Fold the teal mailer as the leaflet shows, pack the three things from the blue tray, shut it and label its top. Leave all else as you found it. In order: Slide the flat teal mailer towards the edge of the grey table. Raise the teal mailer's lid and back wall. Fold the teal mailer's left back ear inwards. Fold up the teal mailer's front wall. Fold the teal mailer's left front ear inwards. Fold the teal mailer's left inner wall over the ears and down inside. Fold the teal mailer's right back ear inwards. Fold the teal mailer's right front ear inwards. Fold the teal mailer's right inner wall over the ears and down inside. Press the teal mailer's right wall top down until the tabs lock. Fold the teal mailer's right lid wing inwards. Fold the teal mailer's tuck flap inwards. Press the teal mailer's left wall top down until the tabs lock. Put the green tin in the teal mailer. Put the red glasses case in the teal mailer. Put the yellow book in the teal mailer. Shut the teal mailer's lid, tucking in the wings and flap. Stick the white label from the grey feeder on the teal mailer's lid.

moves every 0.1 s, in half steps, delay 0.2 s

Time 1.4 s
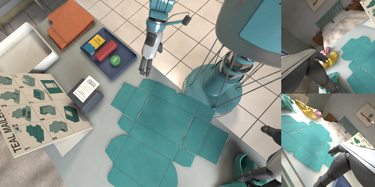C571 R493628323500600500448500415096t515488623i521606624m504606625e510601413 L548590242500600500552500585096t515512623i521394624m504394625e629555237

hold
B498496494
B494487480
B488476463
B483467449
B481462443
B482464445
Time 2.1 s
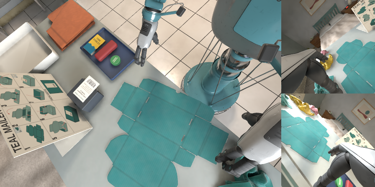C571 R487628338500600500441500419096t515488623i521606624m504606625e511601424 L535590253500600500559500581096t515512623i521394624m504394625e619555241

B486471454
B491481470
hold
hold
B500500500
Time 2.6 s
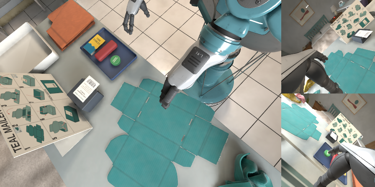C571 R477628375500600499429500430096t515488623i521606624m504606625e516601457 L511589283500600500571500570096t515512623i521394624m504394625e589555258

R500506500 L500506500e494524504
R498522506e502520500 L496520508e490566508
R498538500e504536498 L498540502e484600509
R500550494e506546496 L500552494e483610511
R498556498502500498500e504548496 L500552498e483608515
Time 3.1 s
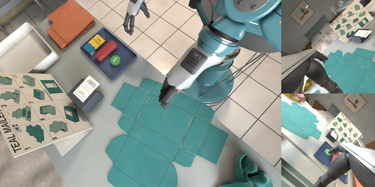C571 R477631375500600500429500430096t515488623i521606624m504606625e517602458 L511593283500600500571500570096t515512623i521394624m504394625e588561259

R498552502e498542496 L500542502e481600517
R498538500502500498500e492536498 L500528502e477586519
Re494520498 Le481560521
L502500500
L502498502
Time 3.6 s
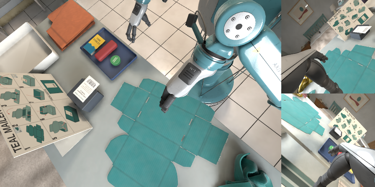C571 R477644374501600501429502430096t515488623i521606624m504606625e517614457 L511604282500600501571500570096t515512623i521394624m504394625e583588263

hold
hold
R498502490498502498500 L502506494500498502500m500501500
R490502446488510493500 L517526467505488514500t500496501i500505501m500505500e549514474
R481502395478520489500 L531550435513478527500e594538460
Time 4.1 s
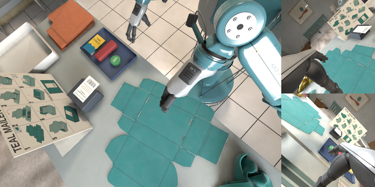C571 R477643374501600501429502430096t515488623i521606624m504606625e516614457 L511603282500600500571500570096t515512623i521394624m504394625e582591264

R474502367475524485500 L540564418516472535500t500496501i500505501m500505500e618556467
R474504363475526485500 L542564416516472537500t500493500i500506500m500505500
R476504367473526485500 L542562420516472537500m500505500e620564501
R476504367473526485500 L542564420516470537500t500495500i500504500m500505500
R476504365473526485500 L540568418514470535500t500495500i500504500m500505500
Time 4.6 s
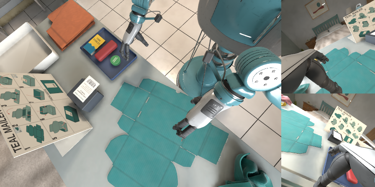C571 R471644344511598481417499445096t515488623i521606624m504606625e509627434 L519616265473596509554507584087t516504624i521403626m504401625e605601258

R474504365473526487500 L540566420514472535500t500494500i500505500m500505500
R476506365473526487500 L540566420514472537500t500494500m500505500
R476506365473526487500e498490402 L540566420514470537500t500495500i500505500m500505500
R478506365473526485500e473474421 L537570424514472535500t500495500i500505500m500505500
R476512371473526485500e461462430 L533572429515474533500t500495500i500505500m500505500
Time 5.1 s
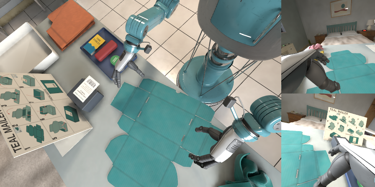C571 R465645308517588456406500465096t515488623i521606624m504606625e510633401 L528633243441580511527507596072t516496624i521410625m504409625e633613263

R479538385475524487500e465462440 L529582439513478529500t500495500i500505500m500505500
R482558407480520489500e474466451 L522584453509482522500t500495500i500505500m500505500
R488546447488512493500e485480471 L513558475503490512500t500495500i500505500m500505500
Lt500496500i500505500m500505500
Lt500496500i500505500m500505500
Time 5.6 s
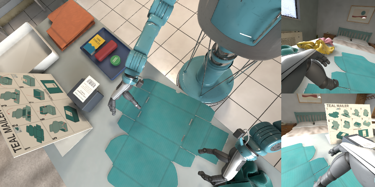C571 R460652277516575436402506483096t515488623i521606624m504606625e502624382 L535653227422562505507500600056t516489624i521418625m504417625e643620273

Lt500496500i500505500m500505500
Lt500496500i500505500m500505500
R500502500 Lt500496500i500505500m500505500
Lt500496500i500505500m500505500
Lt500496500i500505500m500505500
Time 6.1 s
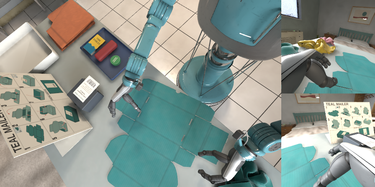C571 R459653277515574435401506484096t515488623i521606624m504606625e501623381 L535654227422562505506501600043t516483624i521425625m504424625e643622274

Lt500496500i500505500m500505500
Lt500496500i500505500m500505500
Lt500496500i500505500m500505500
Lt500496500i500505500m500505500
Lt500496500i500505500m500505500
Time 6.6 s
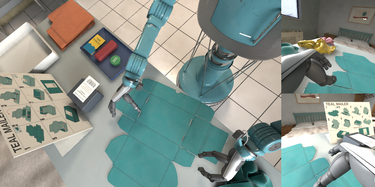C571 R460653277515574435401506484096t515488623i521606624m504606625e501623381 L535653227422562505506501600029t516477624i521433625m504432625e643622274

Lt499496500i500506500m500505500
Lt499495500i500506500m500505500
Lt500495500i500506500m500505500
Lt500495500i500506500m500505500
Lt500495500i500506500m500505500
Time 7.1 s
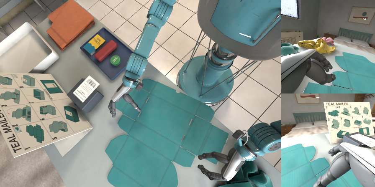C571 R460653277515574435401506484096t515488623i521606624m504606625e501623381 L535653227422562505506501600015t515471624i521442626m504440625e643622274

Lt500495500i500506500m500505500
Lt500495500m500505500
Lt500495500m500504500
Lt500495500e493518522
Lt500495500e482536545
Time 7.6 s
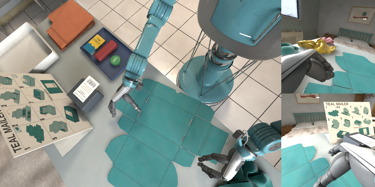C571 R460653277515574435401506484096t515488623i521606624m504606625e501623381 L535653227422562505506501600000t515464624i521449626m504448626e643622274

Lt500498499e473544557
Lt501490496i500506497m500503498e469544559
Lt502480492i499514494m500507497e463540560
Lt503477490i498516493m500508496e455536562
L500500500500498500500t502486495i498510496m500504498e449530562
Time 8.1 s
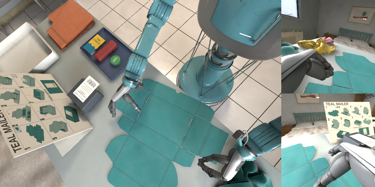C571 R460653277515574435401506484096t515488623i521606624m504606625e501623381 L535654227422562505506500600000t515459624i521450625m504451625e638630284

Lt501496499i498503499m500500499e443526562
Lt500501500i498500500m500498501e439520559
Li499501499e444514552
hold
Li500502499m500501500
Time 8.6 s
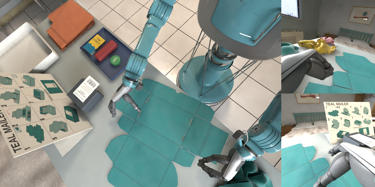C571 R460653277515574435401506484096t515488623i521606624m504606625e501623381 L535654227421562505506500600000t514458624i522449626m504451625e625637300

R500500500
hold
hold
R502522500 L500522502
R508542502 L498542506e518500497
R512542505 L498542510e522500495
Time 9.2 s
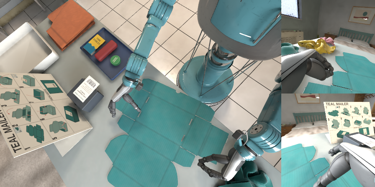C571 R459653277515574435401506484096t515488623i521606624m504606625e501623381 L535654227421562504506500600000t514459624i522449625m504451625e621638304

R514528505 L497528512e518500497
R518516505 L495514520e514500503
R526510509 L493506524t501498499e514500505
R527508523e505514530 L497506528e516502509
R524506537m498496501e500516544 L503506528e520502511
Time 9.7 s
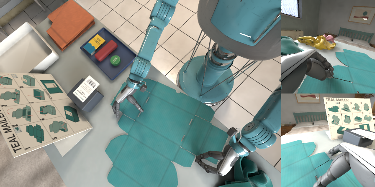C571 R462660278515574435401506484096t515488623i521606624m505609625e504625382 L534661229421561504506501600000t514459624i522449625m504451625e625638303

R526506549m497496501e504518554 L509506528i499503499e526502509
R528506555m497495501e509520558 L511506530t501497500e530500507
R529506559m496495501e511518563 L511506532i499504499e532500507
R529506559e511514563 L511506534m500501500e530498507
R529506559m496495501e513512561 L511506532i500505498
